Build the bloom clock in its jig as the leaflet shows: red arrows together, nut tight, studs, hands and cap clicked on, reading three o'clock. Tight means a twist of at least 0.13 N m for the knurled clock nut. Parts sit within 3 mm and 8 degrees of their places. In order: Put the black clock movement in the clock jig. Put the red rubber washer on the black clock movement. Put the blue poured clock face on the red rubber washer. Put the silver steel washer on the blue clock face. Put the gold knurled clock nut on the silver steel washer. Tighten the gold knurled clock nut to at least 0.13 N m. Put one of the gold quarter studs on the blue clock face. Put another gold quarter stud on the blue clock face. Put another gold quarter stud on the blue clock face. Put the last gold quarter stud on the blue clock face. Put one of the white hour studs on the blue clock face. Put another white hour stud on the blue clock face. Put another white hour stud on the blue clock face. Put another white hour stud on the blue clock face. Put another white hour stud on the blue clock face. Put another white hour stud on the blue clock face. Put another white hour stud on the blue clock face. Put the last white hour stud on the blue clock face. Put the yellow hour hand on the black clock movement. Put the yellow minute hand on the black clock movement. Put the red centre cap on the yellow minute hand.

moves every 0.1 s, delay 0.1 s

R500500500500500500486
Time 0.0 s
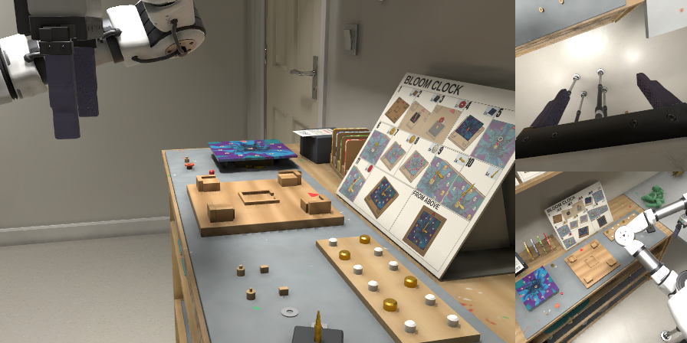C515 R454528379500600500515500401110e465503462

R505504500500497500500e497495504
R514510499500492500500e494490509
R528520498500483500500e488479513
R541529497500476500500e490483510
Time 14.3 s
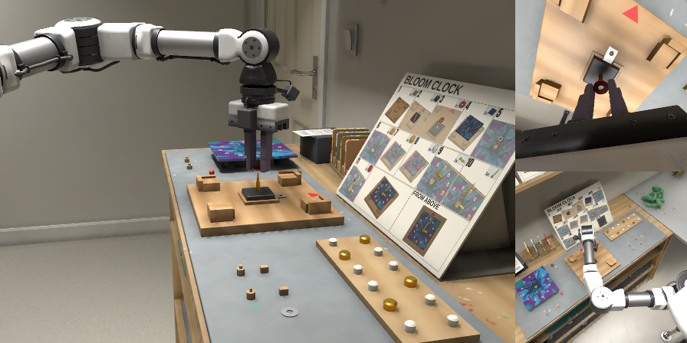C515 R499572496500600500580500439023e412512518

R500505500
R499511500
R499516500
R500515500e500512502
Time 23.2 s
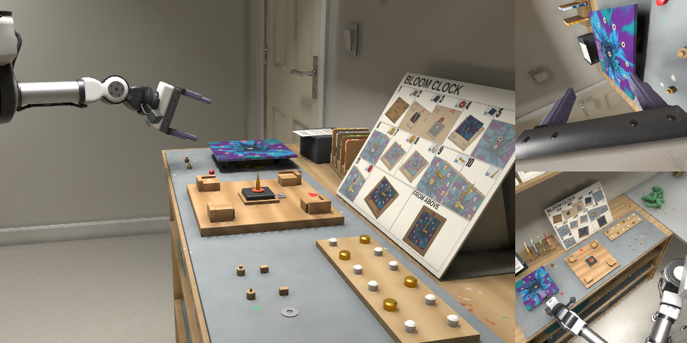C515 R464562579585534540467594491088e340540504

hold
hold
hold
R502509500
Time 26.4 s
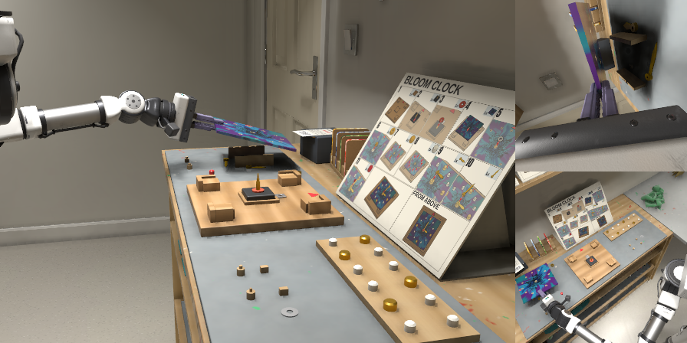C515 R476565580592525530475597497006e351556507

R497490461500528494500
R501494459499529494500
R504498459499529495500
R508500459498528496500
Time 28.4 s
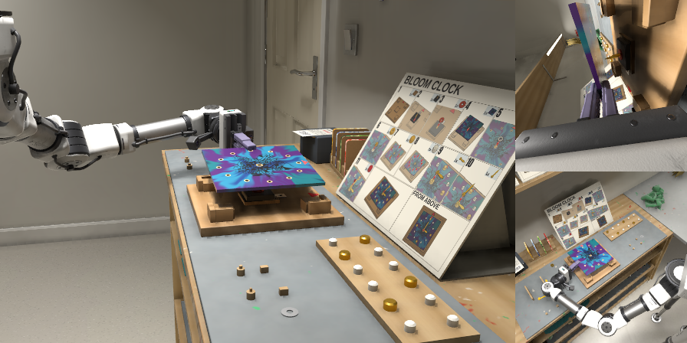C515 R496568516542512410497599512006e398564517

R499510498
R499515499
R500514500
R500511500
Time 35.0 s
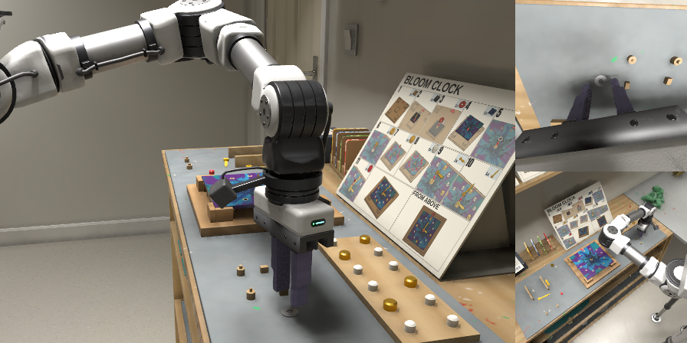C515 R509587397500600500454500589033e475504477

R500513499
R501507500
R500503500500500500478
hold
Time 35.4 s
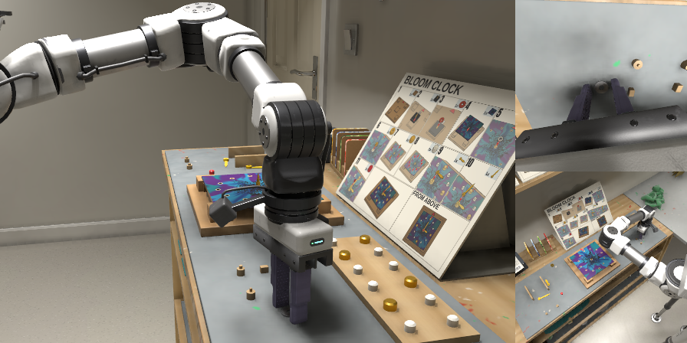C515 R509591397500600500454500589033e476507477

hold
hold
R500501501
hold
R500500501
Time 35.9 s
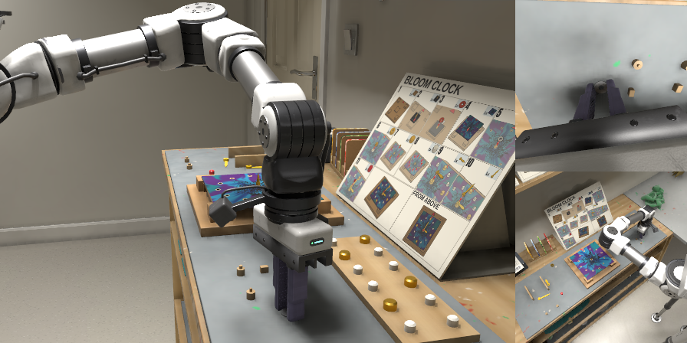C515 R509591397500600500454500589020e476507477

R500495500
R500489502
R499483511
R498481524
R496484540
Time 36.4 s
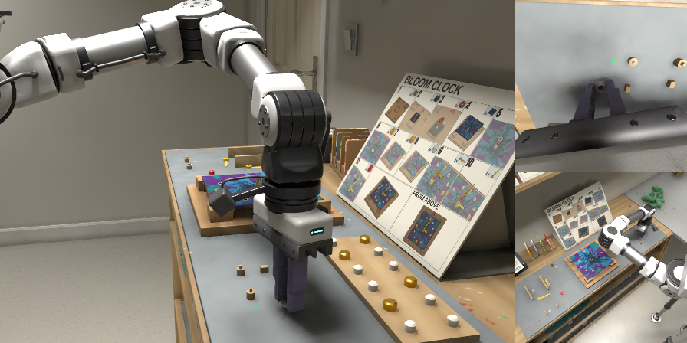C515 R508587398500600500454500589020e474505478

R495489553
R494491561
R494491563
R494490564
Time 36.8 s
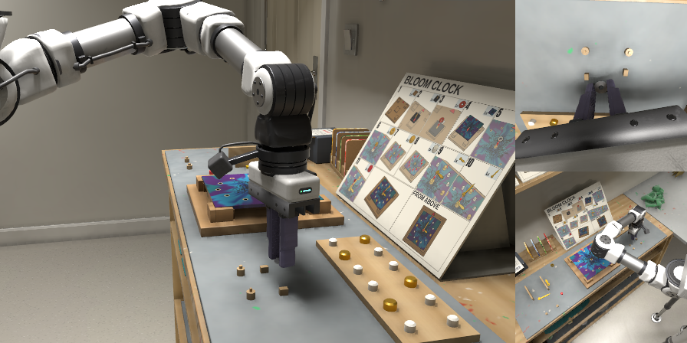C515 R507582419500600500454500589020e462500494

R494490563
R493491563
R494491564
R494491564
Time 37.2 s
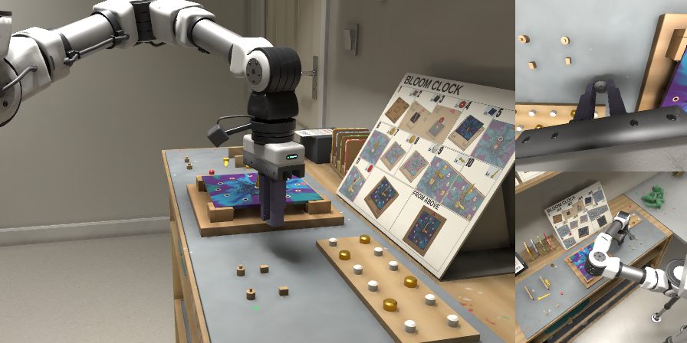C515 R504578445500600500454500589020e443498508

R494490564
R494491563
R494491563e464504513
R494492560
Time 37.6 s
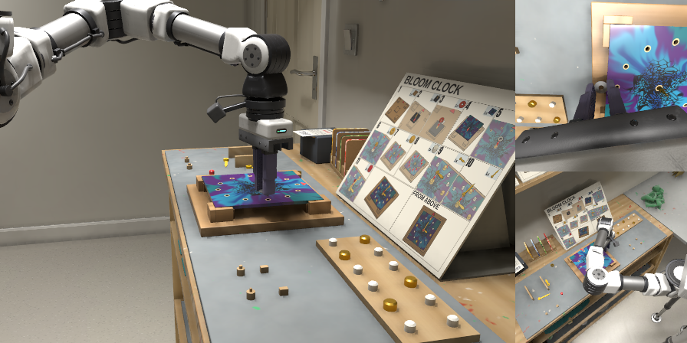C515 R502574472500600500454500589020e425498517

R495494554
R496498539
R498501524
R499502511
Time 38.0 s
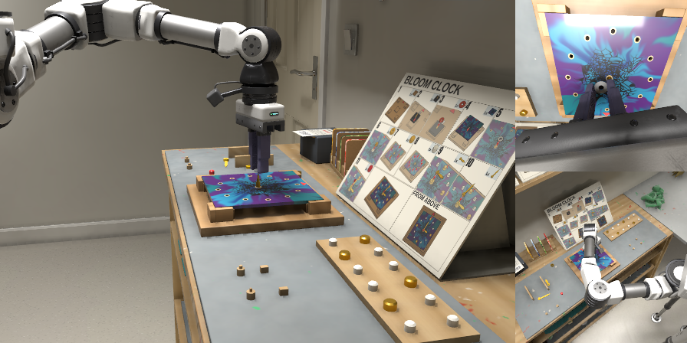C515 R499571494500600500454500589020e414499520

hold
hold
hold
R500502499
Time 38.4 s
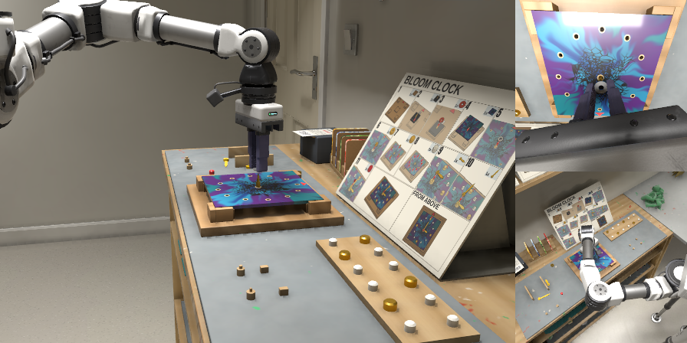C515 R499572497500600500454500589020e413500521

R500505499
R500510499
R500514500
R500513500
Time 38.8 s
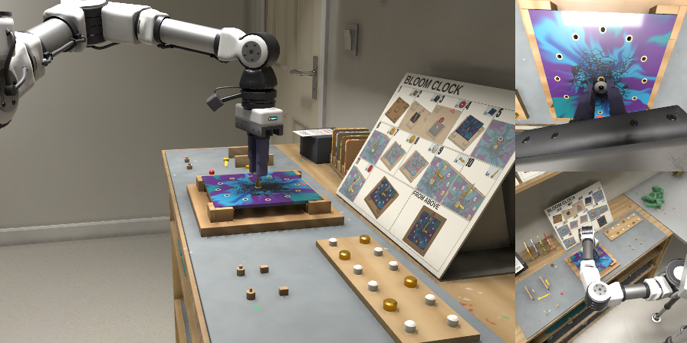C515 R499574496500600500454500589020e414501521

R500509500500496500500
R500505500500477500500
R500502500500457500500
R501501500500446500500
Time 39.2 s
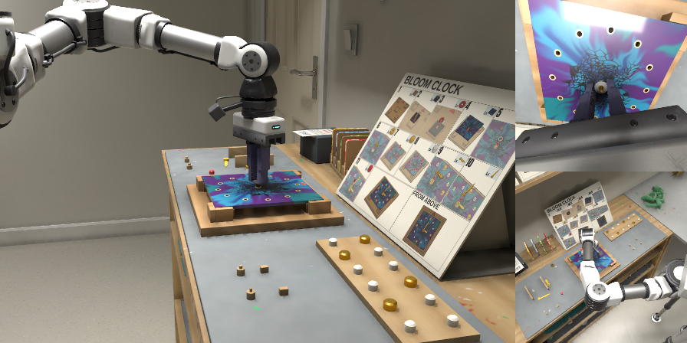C515 R499578496500600500436500577020e414502521

R501501500500444500500
R501501500500444500500
R500501500500447500500e500496499
R500500499500466500500
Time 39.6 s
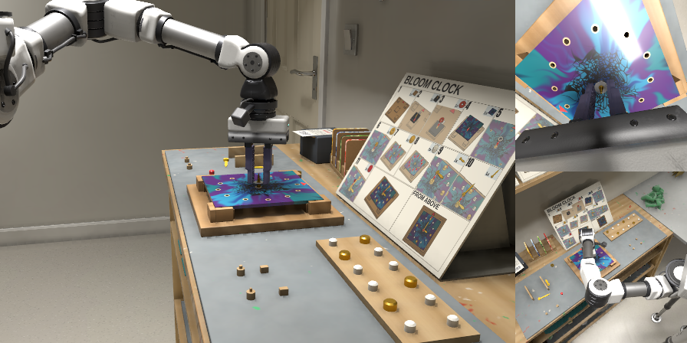C515 R499578496500600500400500508020e415497519

R500500500500487500500
R500500500
hold
R500500500500500500500
R500502500
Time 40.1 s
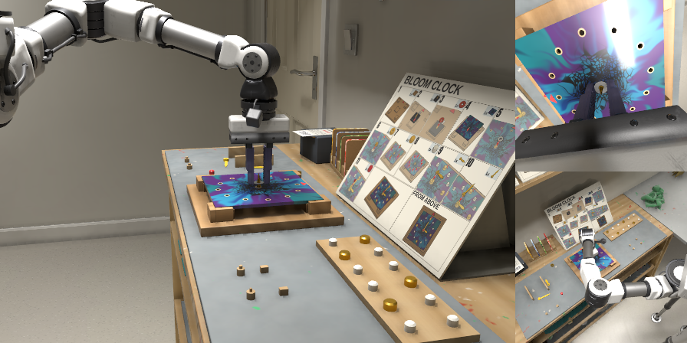C515 R499579496500600500401500487020e415497519

R500505500
R500506500
R500504500
hold
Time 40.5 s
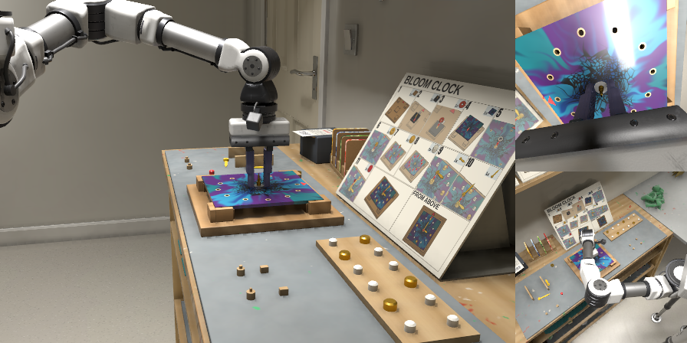C515 R499580496500600500401500487020e415498520

hold
R500500500500500500514
R500500500500500500512
hold
hold
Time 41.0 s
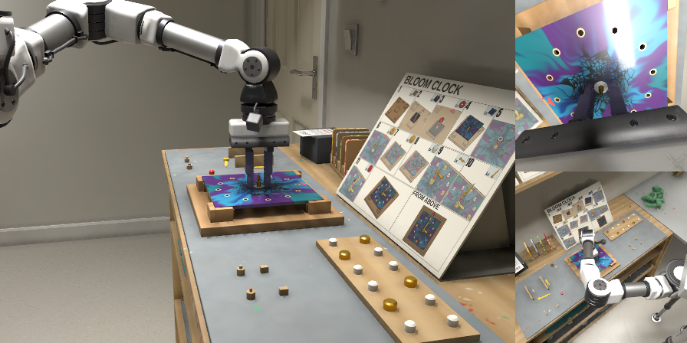C515 R499580496500600500401500487029e416498520

R500499500e499503501
R500494500
R500488501
R502479504
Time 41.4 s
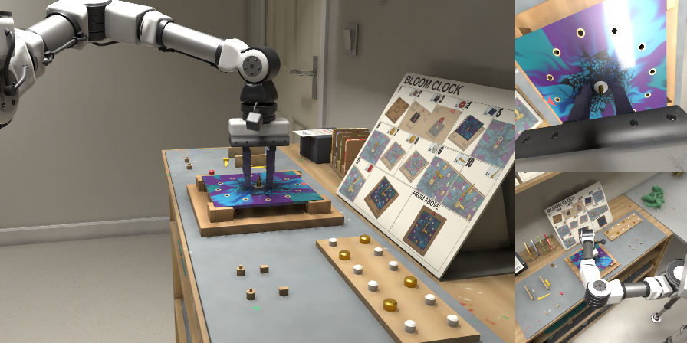C515 R499580496500600500401500487032e415498520

R504474509500500500507e496496500
R509484524e500506502
R515499539e506513503
R520508550e512515502
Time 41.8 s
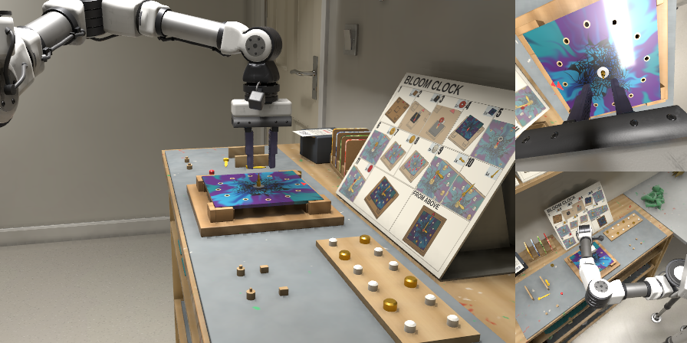C515 R501571501500600500401500487032e414497520

R522509555e517516501
R522510557e519518500
R523510557
R523511557
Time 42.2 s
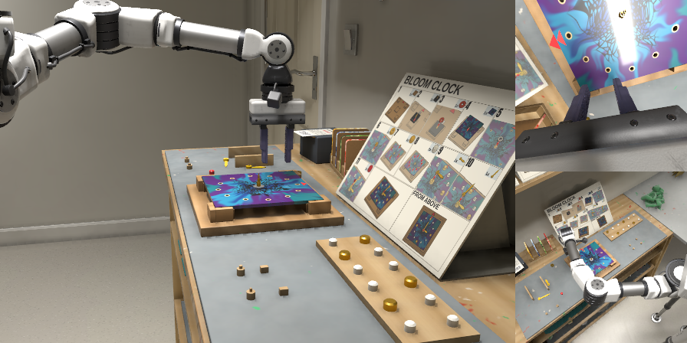C515 R510575523500600499401499487039e421504520

R522510557
R521510553
R519509547
R514506534
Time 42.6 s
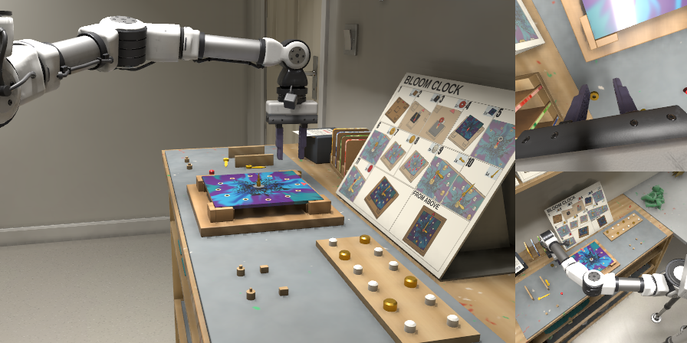C515 R519579546499600499401499487039e434513517

R509504522
R505502511
R502501505
hold
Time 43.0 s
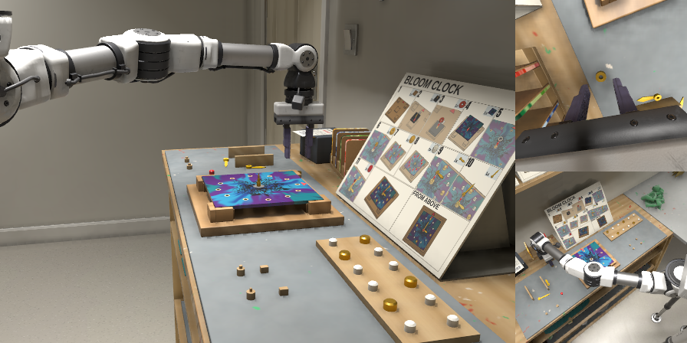C515 R523581556500600499401499487039e444518512

hold
R500510499500499499493
R499520497
R499525497
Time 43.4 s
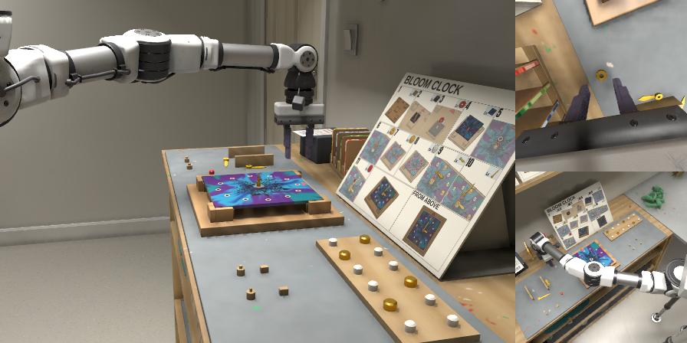C515 R523582556500600500401500487039e444518512

R500521498
R500513499
R500505500501500500468
hold
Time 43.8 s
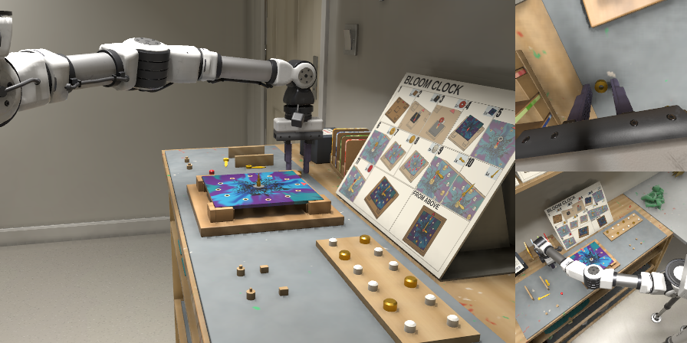C515 R523590555500600500401500486032e443522513

R500500500500500500500
hold
R500499500
R500494500
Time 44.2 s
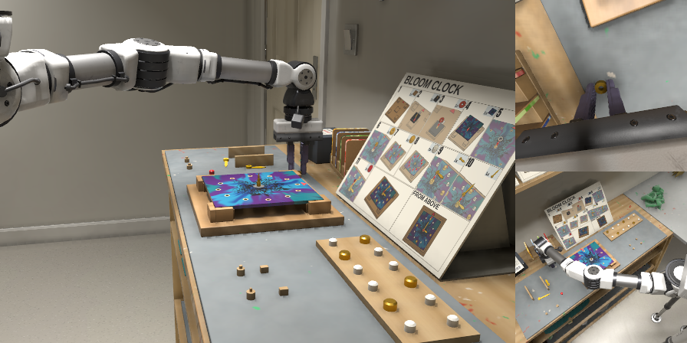C515 R523591555500600500401500486019e443522513

R499488499
R496481490500496500500
R491477478500492500500
R485477461500487500500
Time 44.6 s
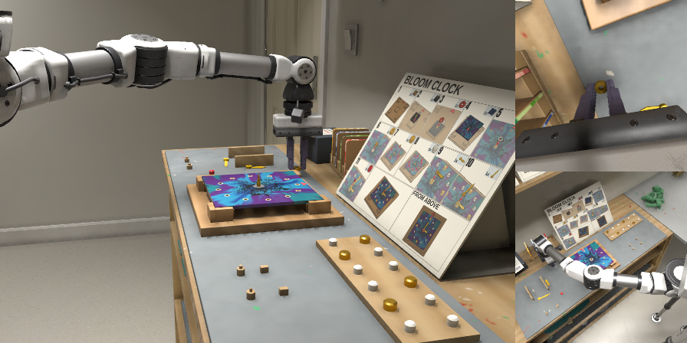C515 R522586554500600500401500484019e441519514

R479480447499482500500
R476482439499479501500
R475484438499478501500
R475485437499478501500
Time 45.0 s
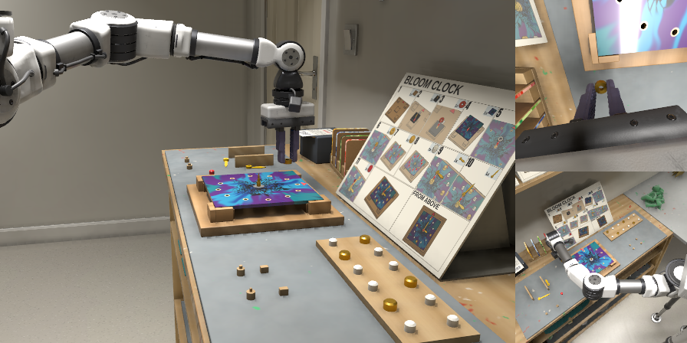C515 R514578534501600501408501462019e426507519

R475486437499478500500
R476488439499479500500
R478490444499481500500
R484496458499486501500
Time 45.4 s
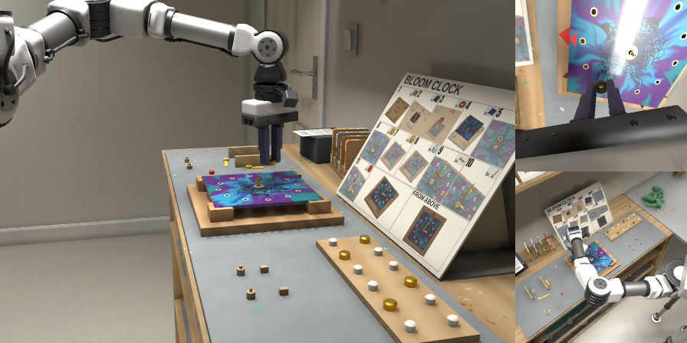C515 R504572509501600501424502435019e416496519

R490501473499491501500
R495502487
R498500496499498500500
hold
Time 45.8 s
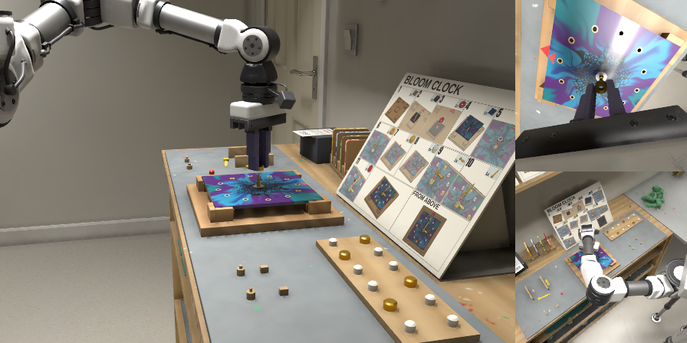C515 R499571496500600501434500425019e414491518

R501500500
hold
hold
R500502501
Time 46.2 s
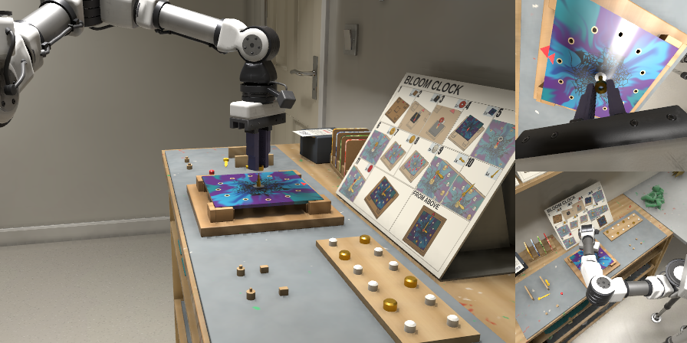C515 R499571496500600500435500424019e414491518

R501505501
R501510500
R500514500
R500513500
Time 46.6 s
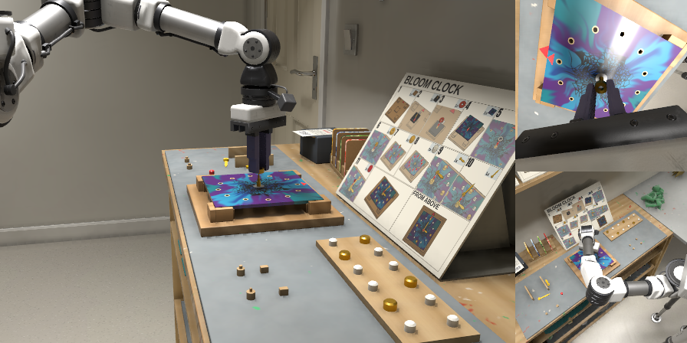C515 R499573496500600500435500424019e415492518

R500509500500504500500
R500505500500523500500e500511504
R500503500500543500500e497515506
R500501501500554500500
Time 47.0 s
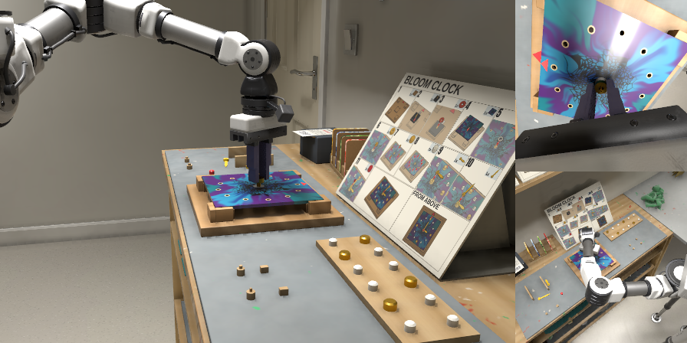C515 R499577496500600500425500433019e415496519

R500501500500556500500
R501501500500556500500
R501501500500553500500
R500500500500534500500
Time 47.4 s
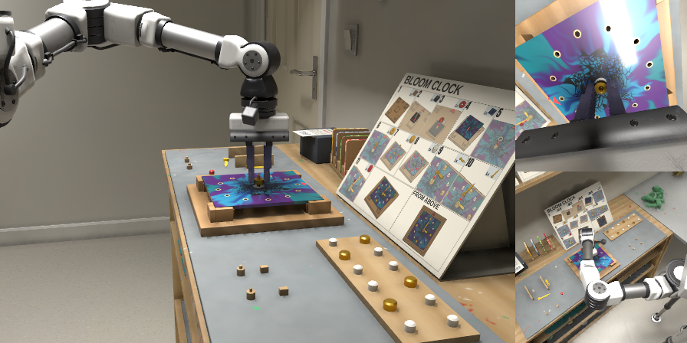C515 R499578496500600500400500506019e415501521

hold
hold
R500500500500500500500
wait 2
R500502500
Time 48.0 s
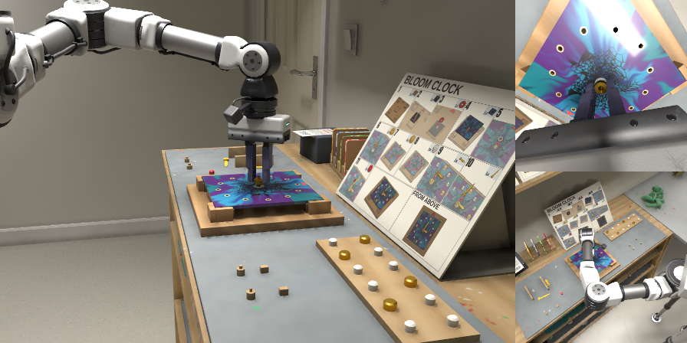C515 R499578496500600500407500536019e414503521

R500505500
R500505500
hold
R500500500
hold
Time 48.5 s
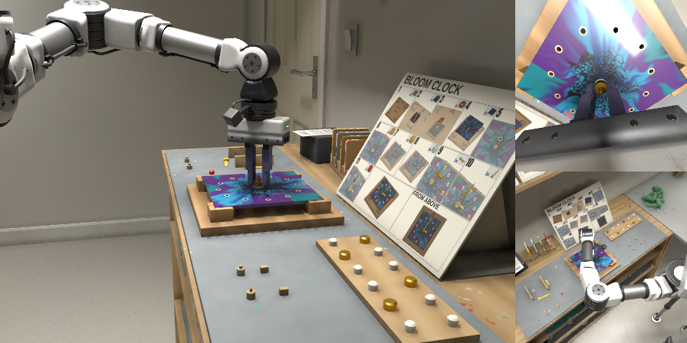C515 R499579496500600500406500535019e414503521

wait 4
R501500500
R501501500500503500500
R501501500500514500500
R501501500500528500500
R501501500500544500500
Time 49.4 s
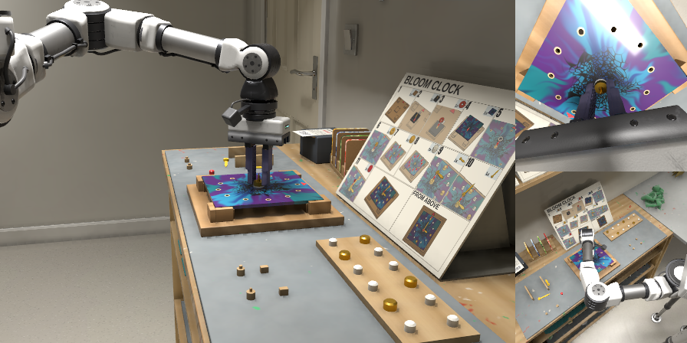C515 R499579496500600500410500543019e415504522

R501501500500556500500
R501501500500562500500
R501501500500563500500
R501501500500562500500
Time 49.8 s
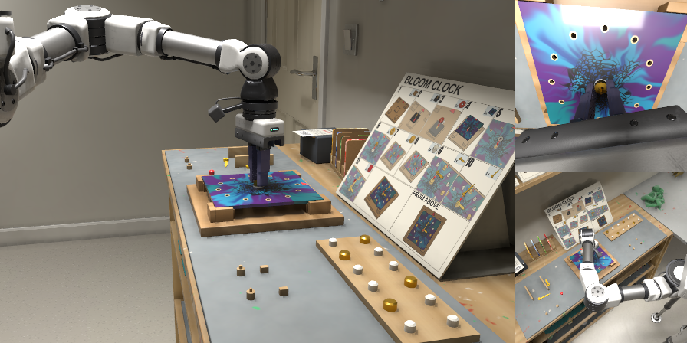C515 R499579496500600500461500592019e414507522

R501501500500562500500
R501501500500563500500
R501501500500563500500
R501501500500563500500
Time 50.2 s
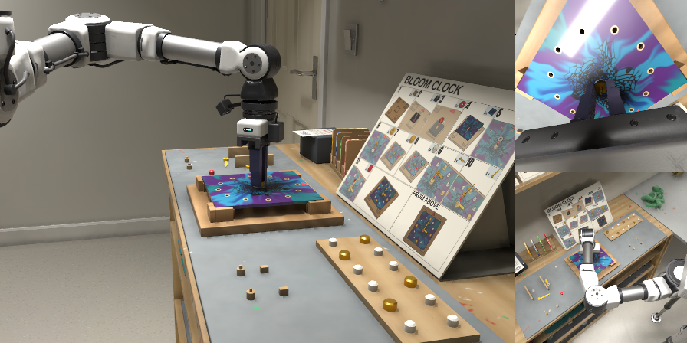C515 R499579496500600500547500588019e414510523

R501501500500563500500
R501501500499563500500
R501501500499563500500
R501501500500563500500
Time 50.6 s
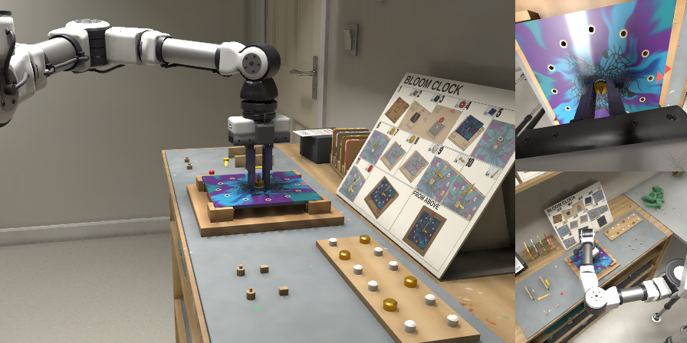C515 R499579496500600500598500519019e414513523

R501501500500563500500
R501501500500562500500
R501501500500562500500
R501501500500563500500
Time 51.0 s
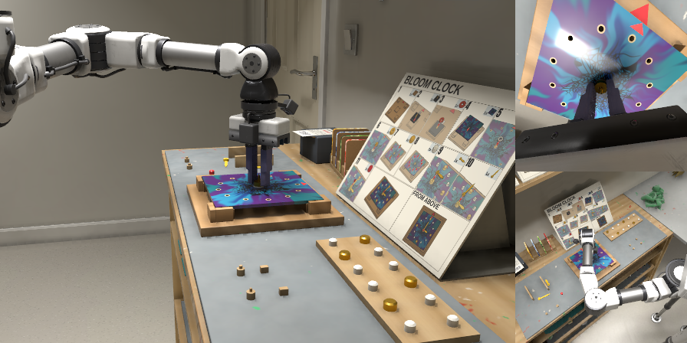C515 R499579496500600500576500436019e414515524

R501501500500561500500
R501501500500552500500
R501501500500539500515
R501501500500522500510
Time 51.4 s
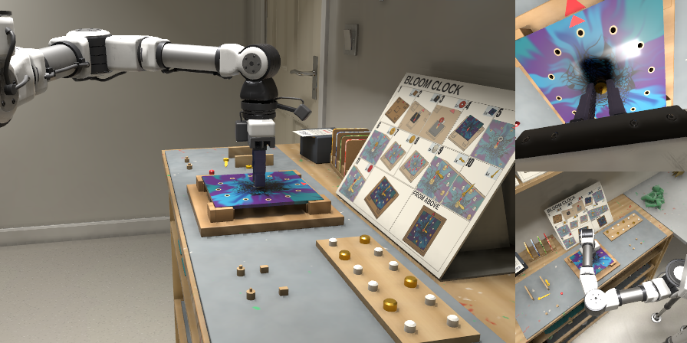C515 R499579496500600500504500400019e414517524

R501501500500509500500
hold
R499500500500498500500
R499500500500486500500
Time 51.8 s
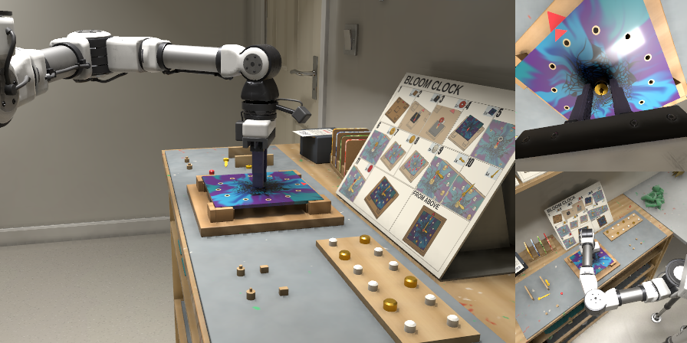C515 R500579496500600500484500401029e414518524

R500500500501472500500e500500500
R500500500501456500500
R500500500500445499500
R500500501500440499500
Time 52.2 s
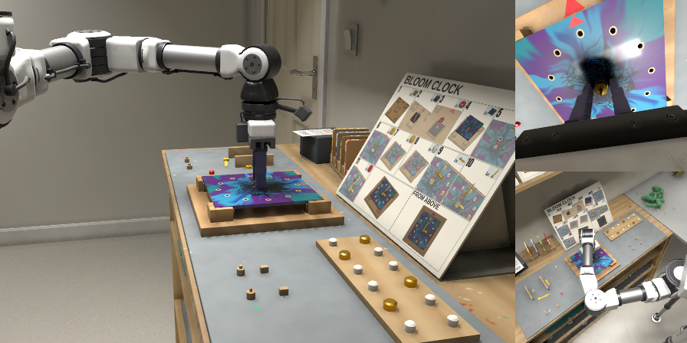C515 R500579496500600500521501402029e414517524

R500500500500438500500
R500500500500438500500
R500500500500438500500
R500500500500438499500e499498500
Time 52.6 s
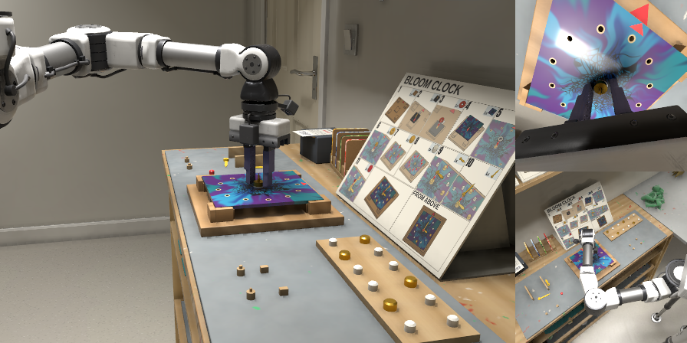C515 R500579496500600501589500454029e414515524

R500500500500438499500
R500501500499438499500
R500501500499438500500
R500500500500438500500
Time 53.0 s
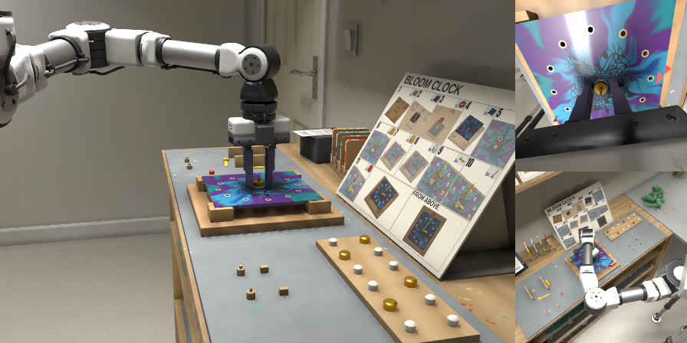C515 R499579496500600500592500540029e414513524

R500499500500439500500
R500500500500439500500
R500500500500438500500
R500500500500438500500
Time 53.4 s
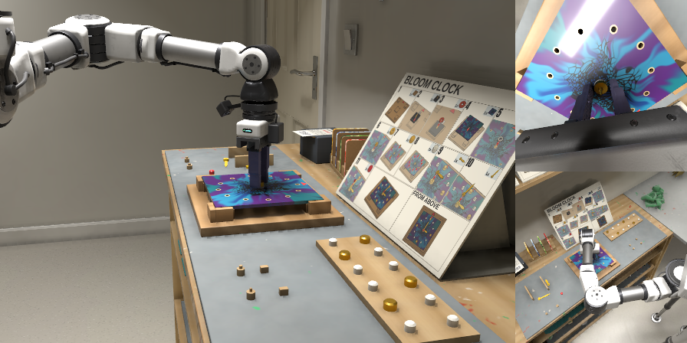C515 R499579496500600500527500596029e414510523

R500500500500438499500
R500500500500438500500e500494499
R500500500500438500500
R500501500500438500500
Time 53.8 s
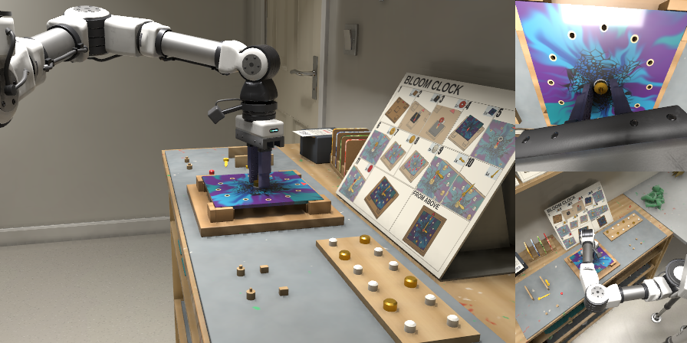C515 R499579497500600500442500582029e414506522

R500500500500438500500
R500500500500438500500
R500500500500438500500
R500500500500439500500
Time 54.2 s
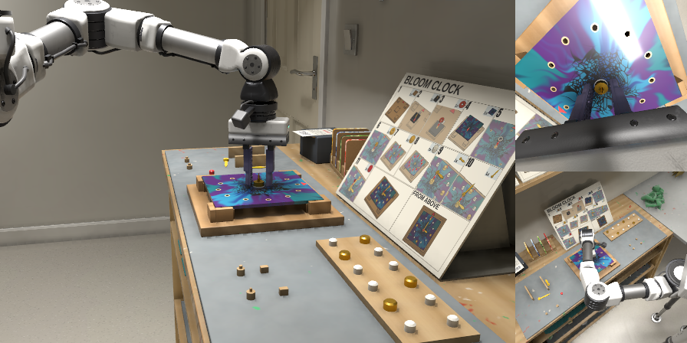C515 R499580497500600500400500506029e415502521

R500500500500440500500
R500500500500449500500e502492497
R500500500500462500500
R500500500500479500500
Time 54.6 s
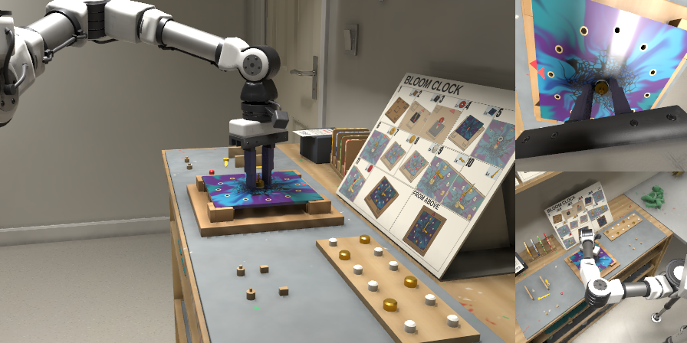C515 R499580497500600500428500431029e415497520

R500500500500492500500
hold
hold
R500500500500500500471
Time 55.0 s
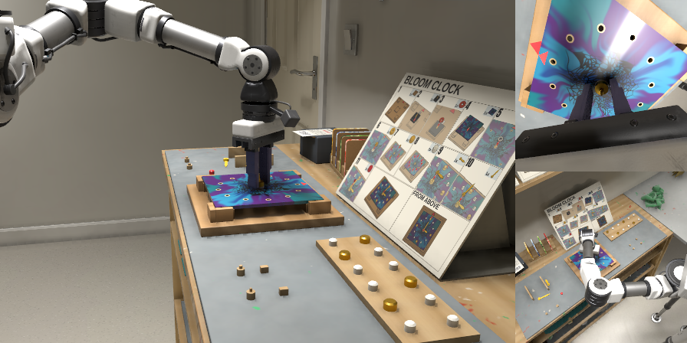C515 R499580497500600500443500418029e416496519

hold
hold
hold
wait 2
R501500500500503500500
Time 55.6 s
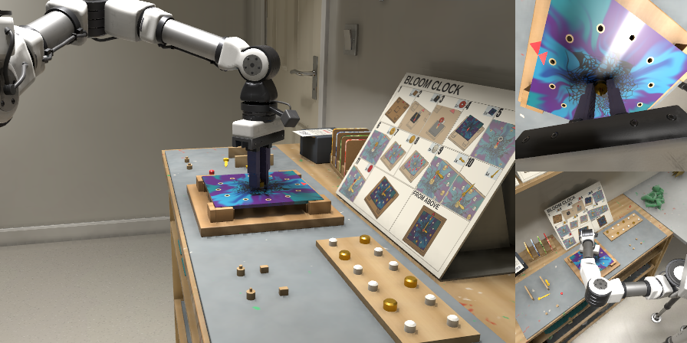C515 R499580496500600500443500418020e416496519

R501500500500514500500
R501500500500528500500
R500500500500544500500
R500500500500555500500
